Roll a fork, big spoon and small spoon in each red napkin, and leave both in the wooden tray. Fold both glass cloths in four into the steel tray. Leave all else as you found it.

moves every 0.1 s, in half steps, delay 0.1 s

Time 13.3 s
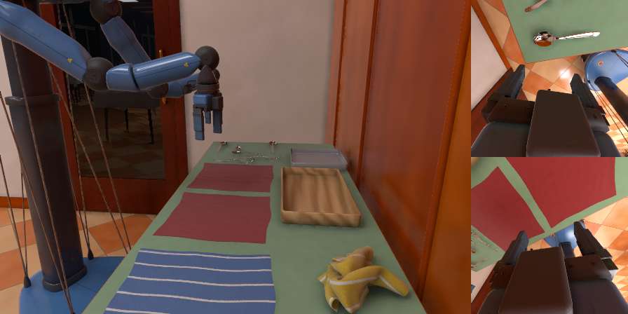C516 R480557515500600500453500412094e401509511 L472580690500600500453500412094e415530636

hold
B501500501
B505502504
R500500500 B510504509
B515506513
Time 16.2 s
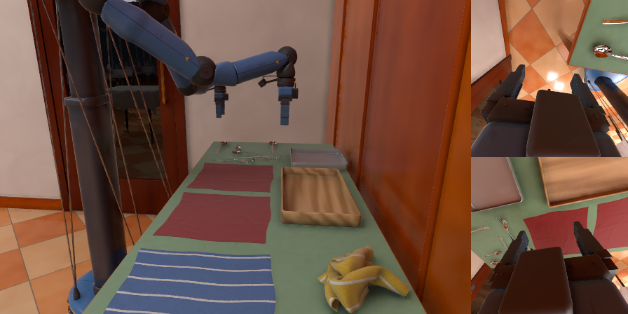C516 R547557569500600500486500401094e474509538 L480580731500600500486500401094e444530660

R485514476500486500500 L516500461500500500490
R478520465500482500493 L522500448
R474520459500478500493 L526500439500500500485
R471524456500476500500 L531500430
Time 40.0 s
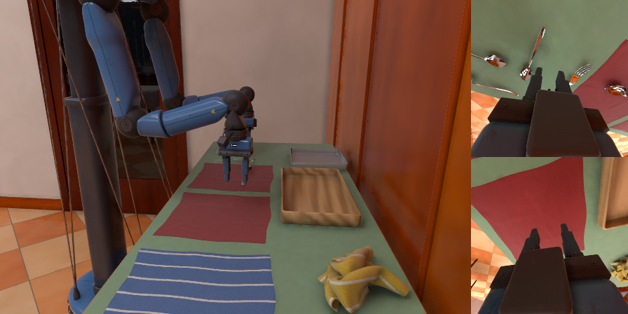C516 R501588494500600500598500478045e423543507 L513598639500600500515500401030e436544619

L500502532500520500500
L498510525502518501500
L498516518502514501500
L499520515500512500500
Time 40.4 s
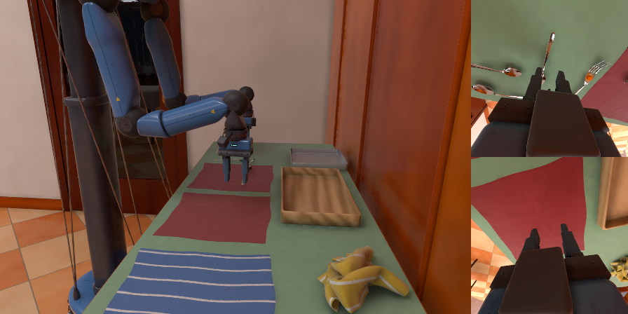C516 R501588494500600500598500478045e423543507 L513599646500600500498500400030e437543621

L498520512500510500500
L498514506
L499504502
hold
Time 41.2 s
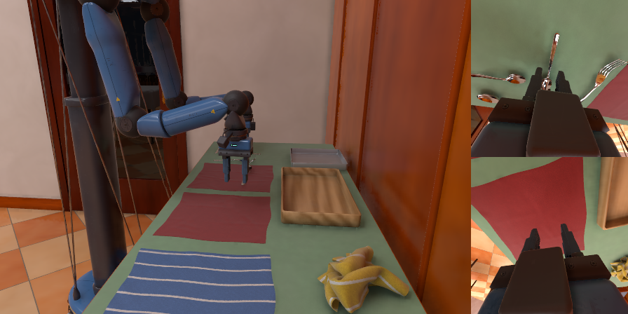C516 R501588494500600500598500478045e423543507 L513605648500600500491500400030e438543621

L502522501500502500500
L502520501
L503512499
L501506498
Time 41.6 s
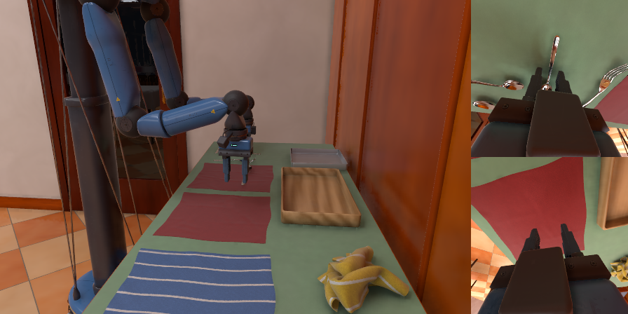C516 R501588494500600500598500478045e423543507 L513609648499600500490500401030e438543622

L500502500
hold
L500498500500502500494
hold
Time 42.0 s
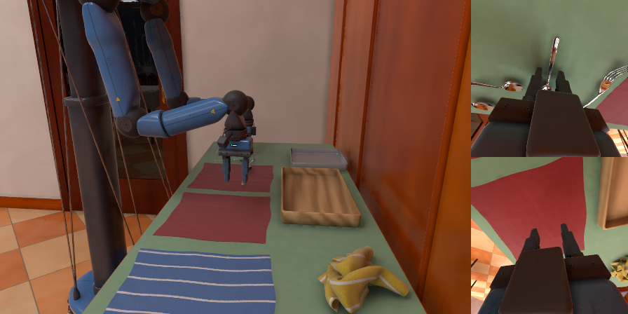C516 R501588494500600500598500478045e423543507 L513610648500600500489500401030e439543622

L500500500500500500494
hold
L500500500501500498494
hold
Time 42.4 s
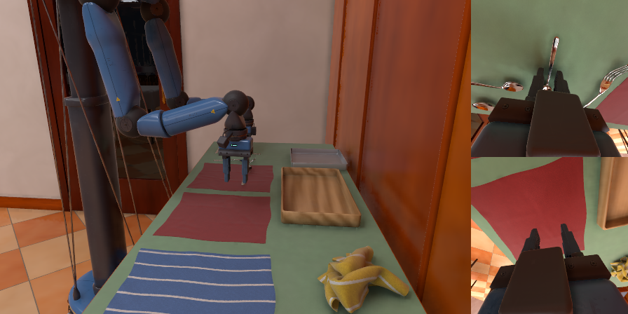C516 R501588494500600500598500478045e423543507 L513610648500600500489500401024e439543622

L498498499500500500494
hold
L500500500500500500494
hold
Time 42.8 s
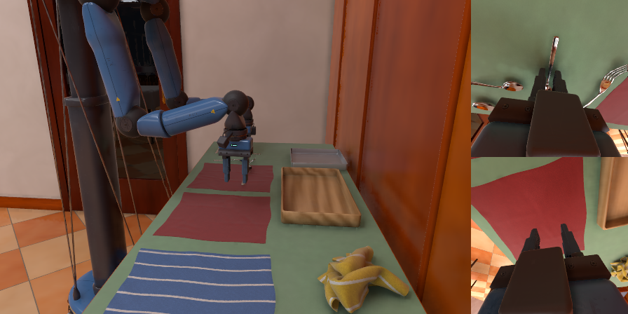C516 R501588494500600500598500478045e423543507 L513610648500600500489500401012e438543621

L500500500500500500496
hold
L500498500500500500497
hold
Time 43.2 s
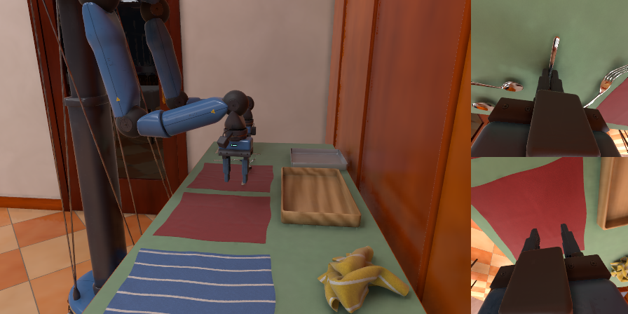C516 R501588494500600500598500478045e423543507 L513610648500600500489500401005e438543621

hold
hold
L499486496500504500500
L499472491500510500504
L498464487500516500500
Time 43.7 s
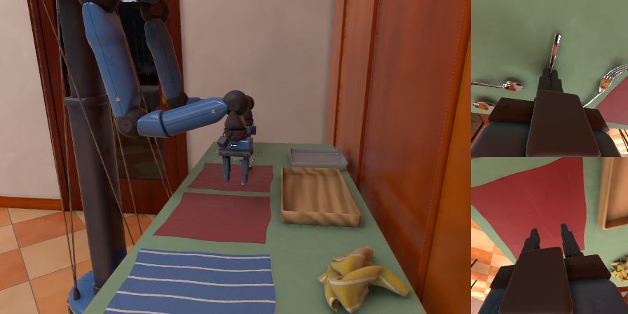C516 R501588494500600500598500478045e423543507 L513608648500600500488500401005e438543621

L498460482500518500500
L497466480499518502500
L497476478499520502500
L498488474500522500500
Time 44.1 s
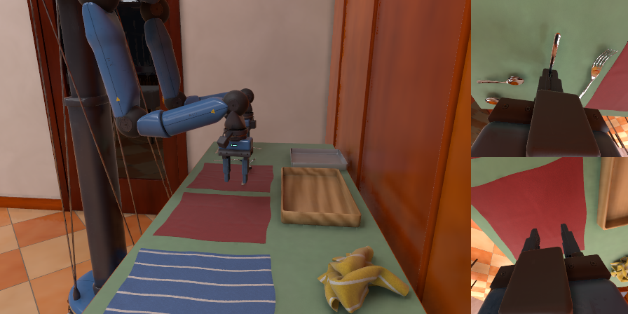C516 R501588494500600500598500478045e423543507 L513600644500600500475500403005e437544620

L500496470500522500500
L499498466500524500500
L497500461500528500500
L497500454498530499500
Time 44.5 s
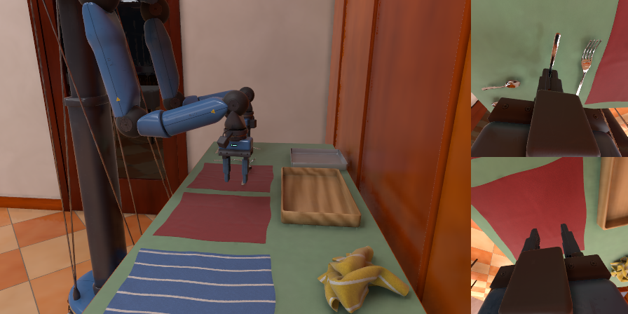C516 R501588494500600500598500478045e423543507 L513599637500600500458500409005e435544619

L497500448498530499500
L498500444500532500500
L497500442500534500500
L498500440500534500500
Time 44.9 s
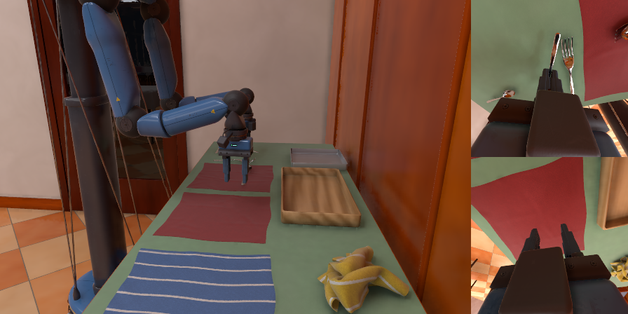C516 R501588494500600500598500478045e423543507 L512599626500600500438500422005e433544617

L497500437500534500500
L497498435497536501500
L497498435497536501500
L497500435500534500500
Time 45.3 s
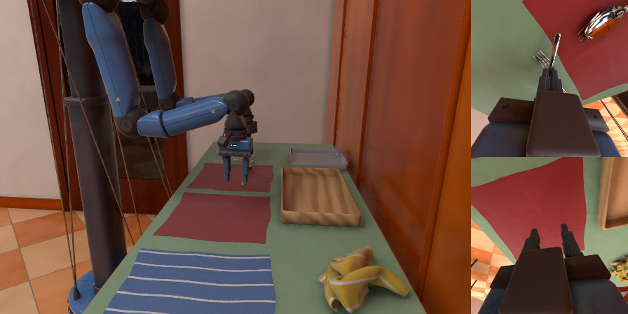C516 R501588494500600500598500478045e423543507 L512599612500600500419500442005e432544615

L497500435500534500500
L497498437498534499500
L498498440498532499500
L497500442500530500500
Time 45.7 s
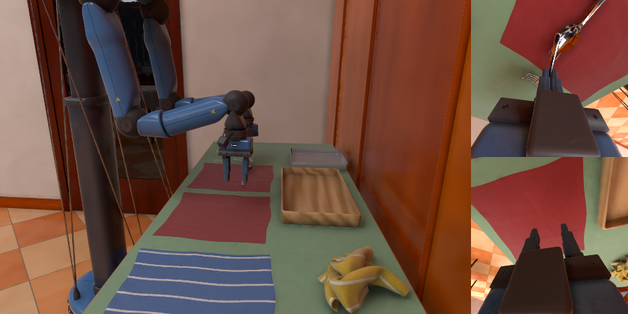C516 R501588494500600500598500478045e423543507 L511599598500600500406500465005e433544614

L498500444500530500500
L499500449498528499500
L499500453497524501500
L498498457499522502500
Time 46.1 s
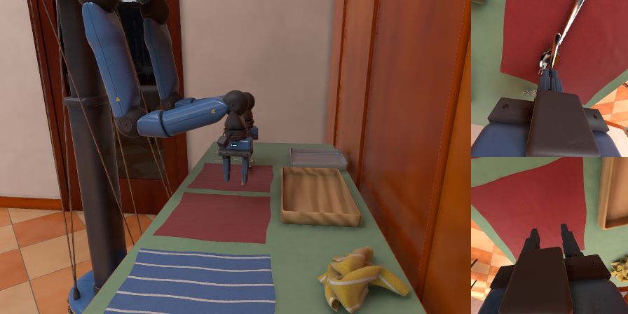C516 R501588494500600500598500478045e423543507 L510599584500600500401500490005e436544611

L498498463500520500500
L499500472500516500500
L500500477500512500500
L500504481498510499500
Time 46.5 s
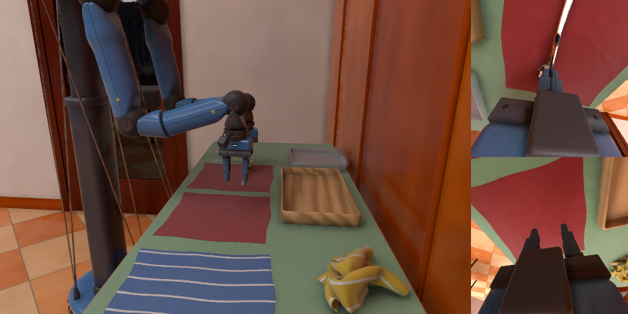C516 R501588494500600500598500478045e423543507 L510599577500600500400500503005e437543609

L501510485498510499500
L500518489500508500500
L500524489500506500500
L499522491500504500500
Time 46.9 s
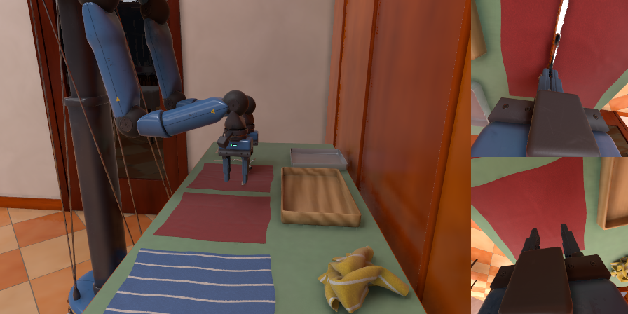C516 R501588494500600500598500478045e423543507 L510602573500600500401500511005e439543608

L500516494500504500500
L501508498
hold
hold
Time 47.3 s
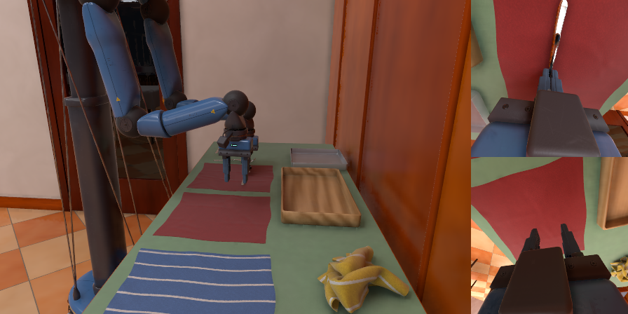C516 R501588494500600500598500478045e423543507 L511605572500600500401500513005e439543608

hold
L498500499500500500529
hold
hold
hold
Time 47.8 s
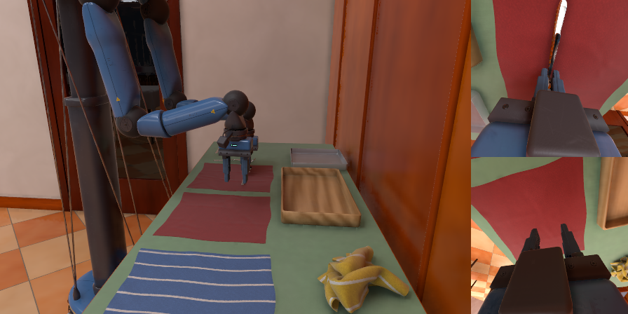C516 R501588494500600500598500478045e423543507 L510605572500600500401500513018e439543608

hold
hold
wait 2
R508504513500498500500 L503484503
R517508529 L507468505
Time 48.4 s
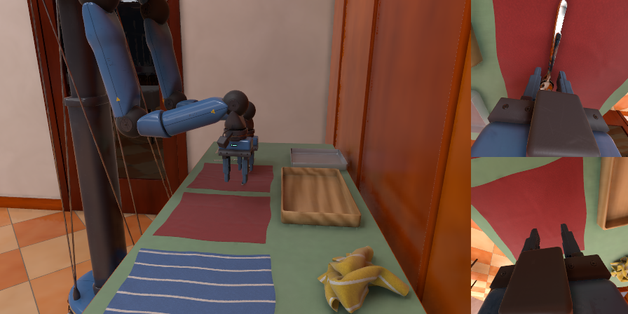C516 R501588494500600500598500478045e423543507 L510605572500600500401500513034e439543608

R525510543500498500500 L510464508
R529510550500496500495 L511470510
R533512558500496500500 L517482517
R535514563500496500500 L525496526
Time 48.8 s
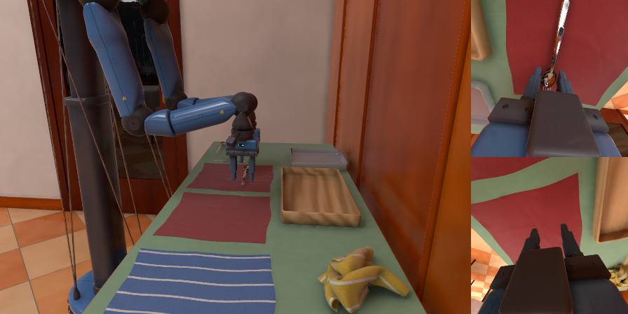C516 R507590504500600500598500481045e427543508 L513598574500600500401500513034e440543608

R536516566500496500500 L534502535
R538516566502496501500 L540504542
R539516564503496499500 L545506547
R538518562501496498500 L548506551
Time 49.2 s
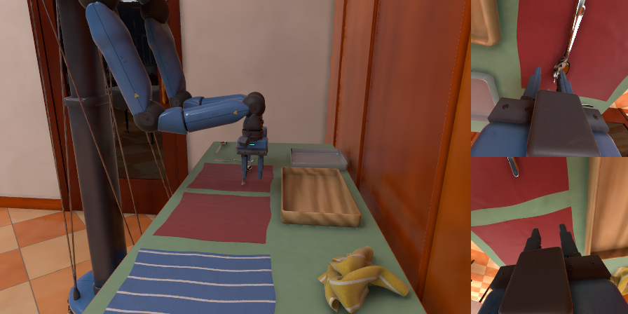C516 R516594521500600500599500484040e437540512 L522599584500600500401500513034e446541608

R533520558500496500500 L547506548
R528520552500496500494 L540508544
R522520541 L532508535
R517522531 L523510525
